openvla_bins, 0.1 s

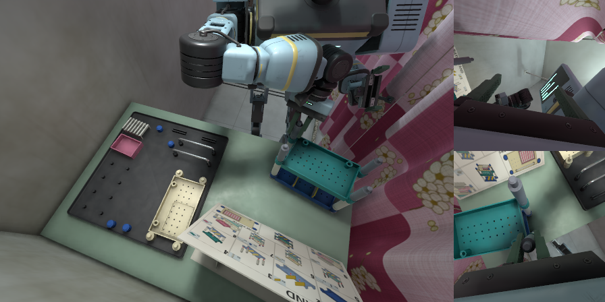R 210 -60 649, -20 73 66, -83 -48 28, 21. L 481 -197 665, -27 12 -95, 8 -99 -15, 110. Base. Camera 741, -3 -46 -89

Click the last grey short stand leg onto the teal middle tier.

128 127 127 128 127 127 83 128 128 128 128 128 128 255 128 128 128
